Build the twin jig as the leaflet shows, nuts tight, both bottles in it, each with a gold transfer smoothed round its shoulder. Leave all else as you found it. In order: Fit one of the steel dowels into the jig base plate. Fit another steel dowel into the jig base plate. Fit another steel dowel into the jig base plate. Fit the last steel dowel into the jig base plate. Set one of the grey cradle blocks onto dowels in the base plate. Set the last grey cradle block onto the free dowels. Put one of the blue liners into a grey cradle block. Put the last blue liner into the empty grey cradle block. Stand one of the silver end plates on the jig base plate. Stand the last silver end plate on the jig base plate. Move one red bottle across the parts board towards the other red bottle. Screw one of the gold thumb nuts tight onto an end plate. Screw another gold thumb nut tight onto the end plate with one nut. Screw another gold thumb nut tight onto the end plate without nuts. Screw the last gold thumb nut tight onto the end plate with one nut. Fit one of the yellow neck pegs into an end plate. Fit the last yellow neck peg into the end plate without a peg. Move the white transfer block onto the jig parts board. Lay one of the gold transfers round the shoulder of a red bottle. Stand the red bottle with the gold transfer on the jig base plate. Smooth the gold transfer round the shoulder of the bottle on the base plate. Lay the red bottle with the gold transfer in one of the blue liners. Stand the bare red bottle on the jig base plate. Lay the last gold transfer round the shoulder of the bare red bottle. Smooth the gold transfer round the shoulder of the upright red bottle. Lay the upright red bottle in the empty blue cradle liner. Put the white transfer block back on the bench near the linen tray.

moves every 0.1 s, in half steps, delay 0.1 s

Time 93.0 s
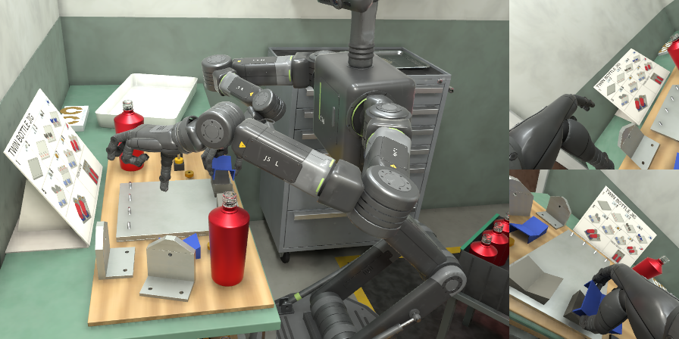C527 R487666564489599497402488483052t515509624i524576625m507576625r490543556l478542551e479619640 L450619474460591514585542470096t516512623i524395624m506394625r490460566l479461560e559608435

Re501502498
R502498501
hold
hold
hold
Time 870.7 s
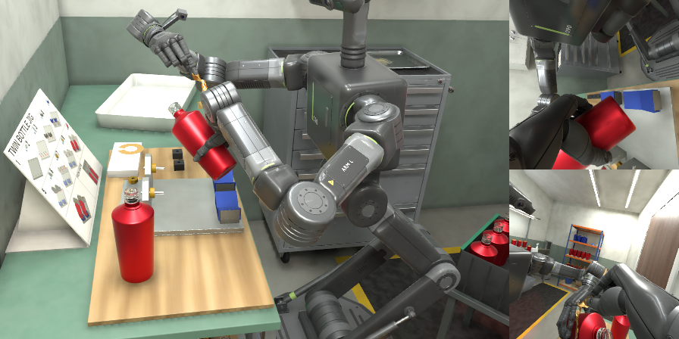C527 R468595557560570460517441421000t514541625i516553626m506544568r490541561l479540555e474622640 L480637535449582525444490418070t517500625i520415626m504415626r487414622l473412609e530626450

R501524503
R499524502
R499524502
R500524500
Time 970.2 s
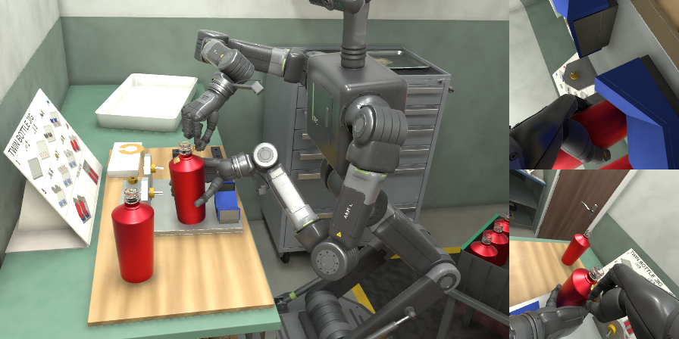C527 R473636541487599488429483432000t514534624i517547624m506544569r490541561l479540555e474599639 L466666529435533431572495430069t516496625i522410628m505414626r487410621l472397603e559688499

R506498502500512500500 L504496499502518501500
R506498500502516501500 L504496499500522500500t499450491
R508498501502518501500 L503494499500524500500
R508498501501518498500 L503494499500526500500
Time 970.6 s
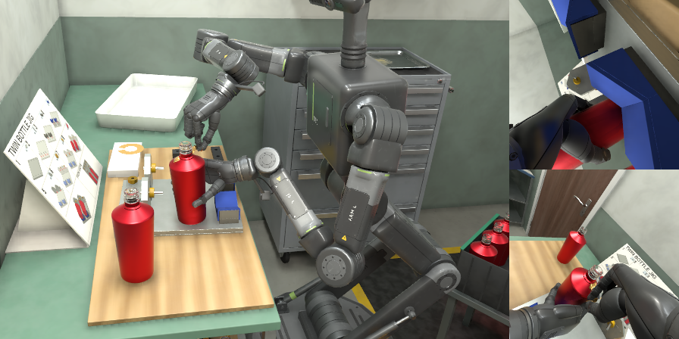C527 R473636541486599490422483440000t514534624i517547624m506544569r490541561l479540555e473597636 L467666529426533442560495420069t516496625i522410628m505414626r487410621l472398603e561686489

R508498501501518498500 L503494499500528500500
R508498501501520498500e499482478 L503496499500530500500
R510498502503520499500e499486474 L503496499502530501500
R510498502502520501500e499488472 L503496499500530500500
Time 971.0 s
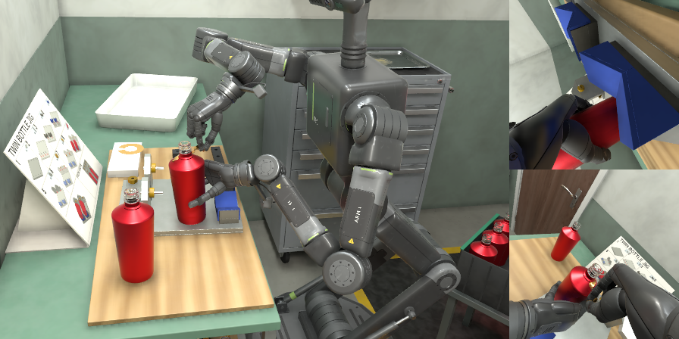C527 R475636541487599493414485451000t514534624i517547624m506544569r490541561l479540555e473595631 L466666530415533459542495409069t517496625i522410628m505414626r487410621l472398603e563680475

R510498502500518500500 L504494499500530500500
R509498503500518500500 L503494499500528500500
R510498502501518498500 L502494501500526500500
R510498502501516498500 L502496501501522498500
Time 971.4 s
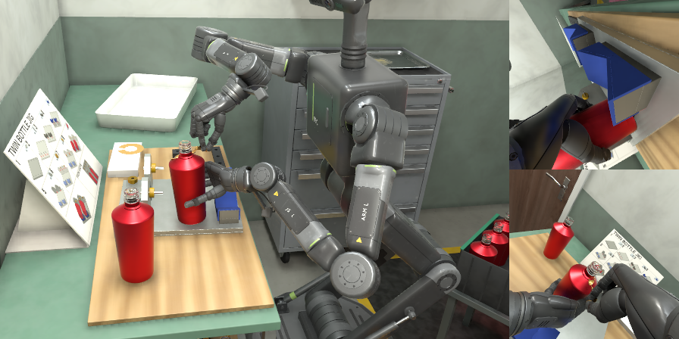C527 R476637541486599495408485464000t514534624i517547624m506544569r490541561l479540555e473594625 L466666530408533478522495403069t517496625i522410628m505414626r487410621l472398603e563670462

R510498502500512500500 L502496501501520498500
R508498503500510500500 L502496501500518500500
R508498503500510500500 L502494501500514500500
L502494501500508500500
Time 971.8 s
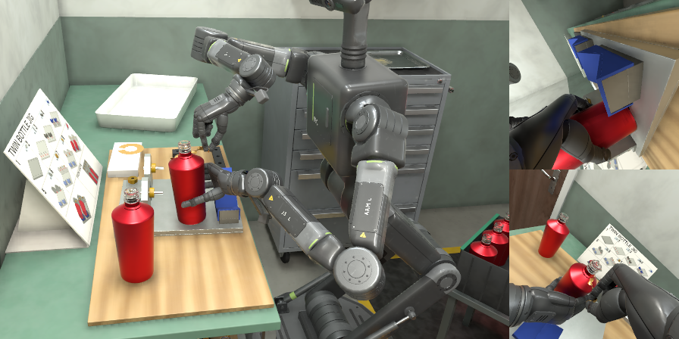C527 R478637541486599496405486471000t514534624i517547624m506544569r490541561l479540555e473593621 L466666530406534490509495401069t517496625i522410628m505414626r487410621l472398603e562663455

R503498503500504500500 L501494503500504500500
R503498503 L503496503
L503496503500502500500
hold
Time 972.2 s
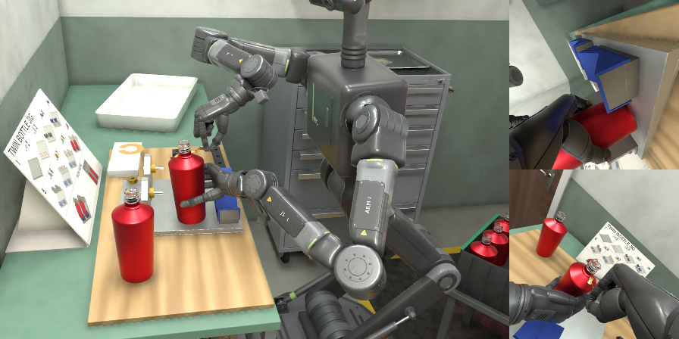C527 R478637541486599497405486473000t514534624i517547624m506544569r490541561l479540555e473593621 L466666530406534492507495400069t517496625i522410628m505414626r487410621l472398603e562661454

hold
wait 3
R501498504
hold
hold
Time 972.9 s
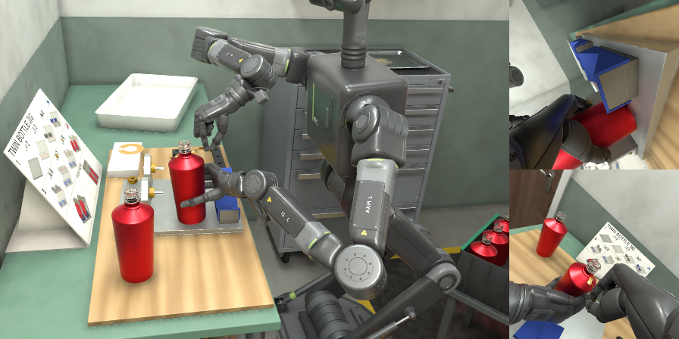C527 R478637541486599497405486473000t514534624i517547624m506544569r490541561l479540555e473593621 L466666530406534492507496400069t517496625i522410628m505414626r487410621l472398603e562661454

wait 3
R499496508
R495498513
R492498516
R492498516
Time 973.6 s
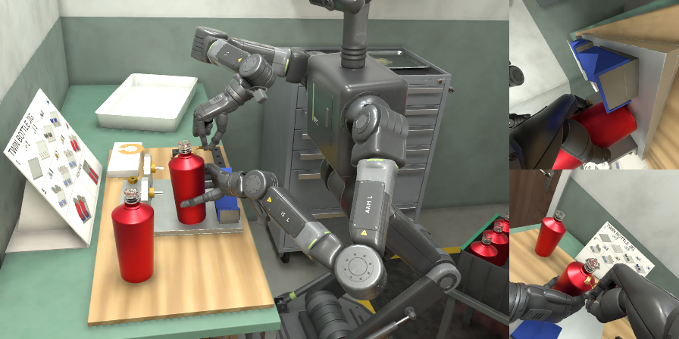C527 R477637543486599497405486473000t514534624i517547624m506544569r490541561l479540555e473593623 L466666530406534492507496400069t517496625i522410628m505414626r487410621l472398603e562661454

R495498515 Lt497450491i498522501l501501501
R495498515
R491498514
R489498513 Li499527501m501521495l500499499
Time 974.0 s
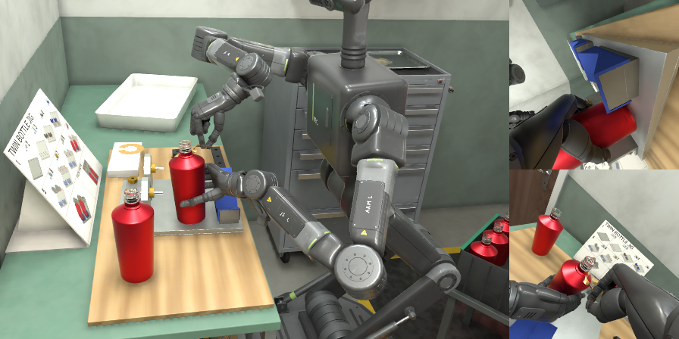C527 R475637546486599497405486473000t514534624i517547624m506544569r490541561l479540555e473594627 L466666530406534492507496400071t516496625i521407628m504414626r487410621l473398604e562661454

R489500513
R489500513
R491498512
R491498512
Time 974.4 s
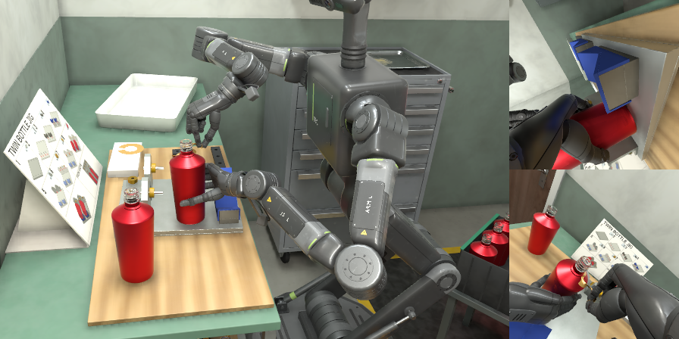C527 R472637548486599497405486473000t514534624i517547624m506544569r490541561l479540555e473595630 L466666530406534492507496400071t514496625i522406628m505414626r487410621l473397602e562661454

hold
R499498504
Lt501450491i498529500l499500500
hold
hold
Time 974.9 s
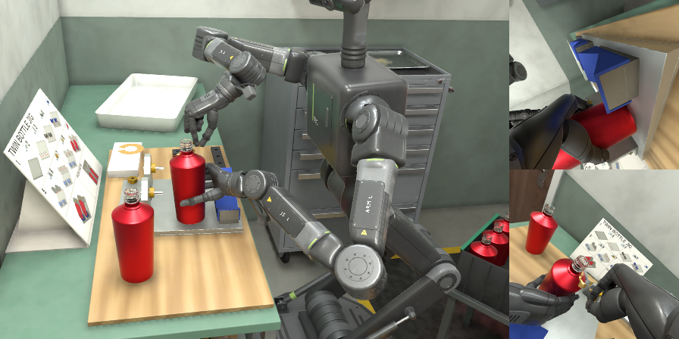C527 R471637548486599497405486473000t514534624i517547624m506544569r490541561l479540555e473595631 L466666530406534492507496400070t514496625i521409628m505413626r487410621l472397602e562661454

R504492501499502502500 Lt502450491i499524500
R506488500499504504500 Ll500511506
R507484498498504506500
R507484498498504506500 Lt502450491m500522494l500498499
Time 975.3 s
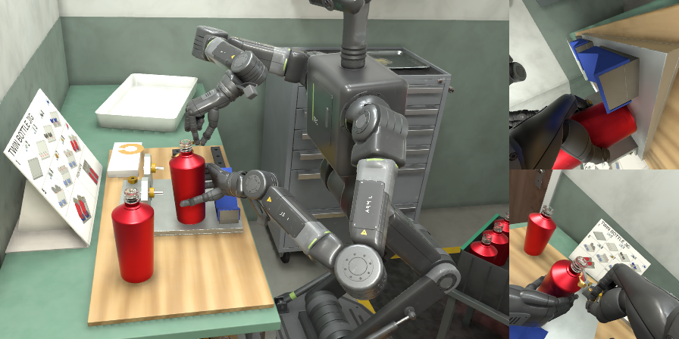C527 R472635548484599496405484475000t514534624i517547624m506544569r490541561l479540555e473594630 L466666530406534492507495400069t518497625i521410628m505414626r487410621l471402606e562661454

R504486499498504506500 Ll501499500
R504486499500504506500e503480492
R504486499500504506500e504478489 Lt497450491i499522501l501501500
R505484498e505476491 Li499523501l501498499
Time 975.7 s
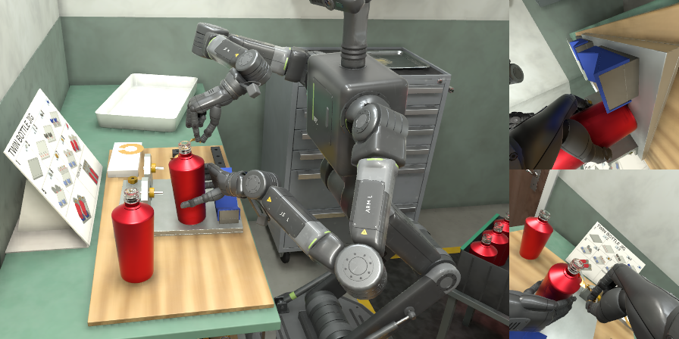C527 R472633547480598496405479478000t514534624i517547624m506544569r490541561l479540555e474590628 L466666530406534492507496400070t518496625i521409628m505414626r487410621l472400604e562661454

R503488497499502504500e506476494 Lt497450491l501496498
R501484498499504504500e508468495 Li499527501m500521495
R501488498499504504500
R501486498499502504500
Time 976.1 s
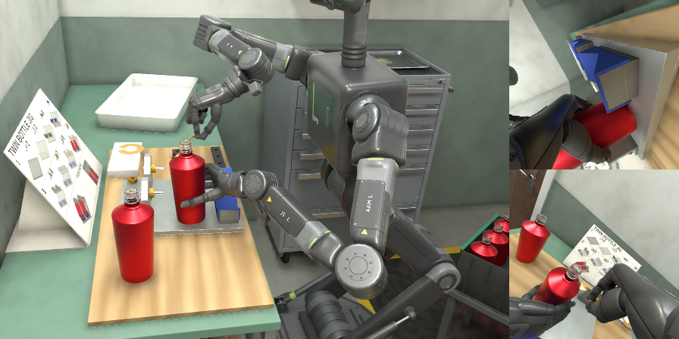C527 R472630546477597496405477480000t514534624i517547624m506544569r490541561l479540555e475585626 L466666530406534492507495400071t517496625i522407628m505414626r487410621l473396602e562661454

R501486498499502504500e505486493
R501486498499502504500e508476495
hold
hold
